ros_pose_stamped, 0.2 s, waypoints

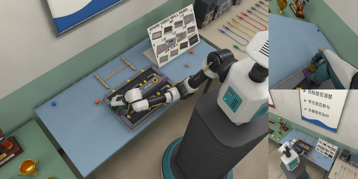R 481 -393 54, 0 0 -100, 73 -68 0, 30, tips 15 24 124, 24 69 125, 6 69 125, -10 41 65, -22 39 60. Base. Camera 711 329 1367, -24 -51 -82, -90 44 -1
pose: {position: {x: 0.4807, y: -0.3928, z: 0.0535}, orientation: {x: -0.917, y: -0.399, z: 0.000, w: 0.002}}
gripper: {position: 0.0304}
thumb: {thumb_x: 0.0145, thumb_y: 0.0236, thumb_z: 0.1245}
index: {index_x: 0.0235, index_y: 0.0689, index_z: 0.1253}
middle: {middle_x: 0.0063, middle_y: 0.0691, middle_z: 0.1252}
ring: {ring_x: -0.0097, ring_y: 0.0407, ring_z: 0.0652}
little: {little_x: -0.0217, little_y: 0.0389, little_z: 0.0595}
base: {forward: 0.0000, left: 0.0000, turn_left: 0.000}

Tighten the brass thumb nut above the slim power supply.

pose: {position: {x: 0.4810, y: -0.3927, z: 0.0536}, orientation: {x: -0.917, y: -0.398, z: 0.000, w: 0.002}}
gripper: {position: 0.0302}
thumb: {thumb_x: 0.0149, thumb_y: 0.0229, thumb_z: 0.1245}
index: {index_x: 0.0235, index_y: 0.0687, index_z: 0.1252}
middle: {middle_x: 0.0062, middle_y: 0.0689, middle_z: 0.1254}
ring: {ring_x: -0.0097, ring_y: 0.0402, ring_z: 0.0656}
little: {little_x: -0.0215, little_y: 0.0390, little_z: 0.0590}
